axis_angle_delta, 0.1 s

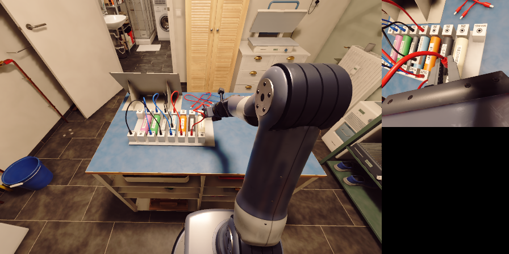R 586 91 174, 56 42 -71, 44 -88 -18, 12. Base. Camera 20 155 692, 68 1 -74, 2 -100 0

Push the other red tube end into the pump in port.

position: 1.4 0.6 0.2; rotation: 0.00 -0.16 0.99 8.8; gripper: 0.0
base: 0.0 0.0 0.0
